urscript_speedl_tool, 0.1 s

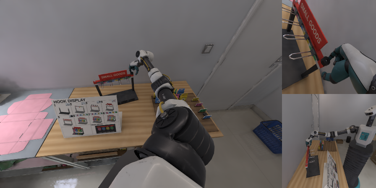R -70 494 749, -13 99 10, -85 -16 49, 26, tips 15 19 124, 15 76 125, 7 43 74, -10 40 66, -22 39 60. Base. Head -56 46. Camera 732, 0 72 69, 100 0 0

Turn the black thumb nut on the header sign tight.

speedl(in_tool([-0.019, -0.022, -0.002, 0.00, 0.00, 0.00]), a=5)
rq_move(192)
set_thumb([0.000, 0.000, 0.000])
set_index([0.000, 0.000, 0.000])
set_middle([0.000, 0.000, 0.000])
set_ring([0.000, 0.000, 0.000])
set_little([0.000, 0.000, 0.000])
set_base([0.000, 0.000, 0.00])
set_head([0.00, 0.00])
